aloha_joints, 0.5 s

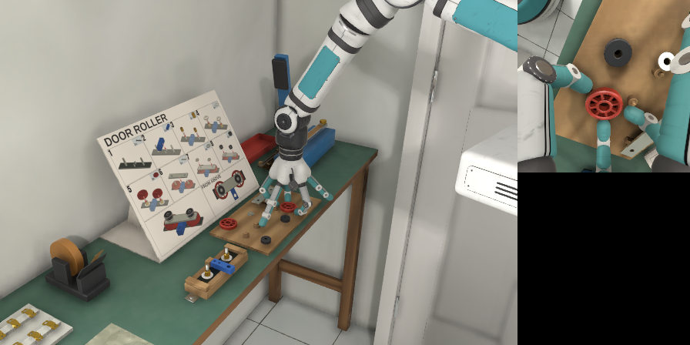R joints -13 62 87 0 31 19, 620 129 2, 0 0 -100, 99 -11 0, 51, tips 0 -34 135, 113 -36 129, 20 27 135, -20 27 134, -112 -36 130. Torso joints 770. Camera -153 959 665, 65 -61 -44, -68 -73 1
[-0.224, 1.079, 1.518, 0.006, 0.544, 0.326, 0.33, 0.000, -0.034, 0.135, 0.113, -0.036, 0.129, 0.020, 0.027, 0.135, -0.020, 0.027, 0.134, -0.112, -0.036, 0.130, 0.770]

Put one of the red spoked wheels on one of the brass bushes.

[-0.225, 1.081, 1.516, 0.006, 0.542, 0.327, 0.26, 0.000, -0.029, 0.133, 0.113, -0.036, 0.129, 0.017, 0.023, 0.133, -0.017, 0.023, 0.132, -0.113, -0.037, 0.129, 0.769]
